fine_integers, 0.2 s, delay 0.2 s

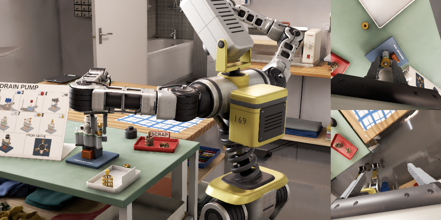R 370 -350 359, 0 0 -100, 0 -100 0, 110. L 468 242 134, 4 0 -100, 47 88 2, 31. Base. Camera -959 1225 704, 71 -65 -27, -68 -73 0
36959,-34964,35935,-31411,20,7,11000,46827,24205,13374,7499,30078,210,3111,0,0,0

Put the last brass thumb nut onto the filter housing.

36959,-34956,35939,-31412,19,7,11000,46737,24106,19053,7244,30136,151,3057,-1,-8,-3
